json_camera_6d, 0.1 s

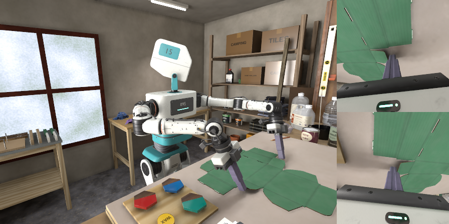R 281 287 686, 43 89 11, 69 -41 59, 0. L 582 229 919, 3 98 -21, 82 9 57, 0. Base. Camera 502, -3 -98 -22
{"right": {"position": [0.281, 0.287, 0.686], "rotation": [-0.575, 0.183, 0.797, 0.693, -0.409, 0.594], "gripper": 0.000}, "left": {"position": [0.582, 0.229, 0.919], "rotation": [-0.576, 0.187, 0.796, 0.817, 0.095, 0.569], "gripper": 0.000}, "base": [0.000, 0.000, 0.000]}

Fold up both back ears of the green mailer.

{"right": {"position": [0.291, 0.293, 0.692], "rotation": [-0.573, 0.188, 0.797, 0.615, -0.544, 0.571], "gripper": 0.000}, "left": {"position": [0.574, 0.238, 0.913], "rotation": [-0.575, 0.185, 0.797, 0.815, 0.216, 0.538], "gripper": 0.000}, "base": [0.000, 0.000, 0.000]}
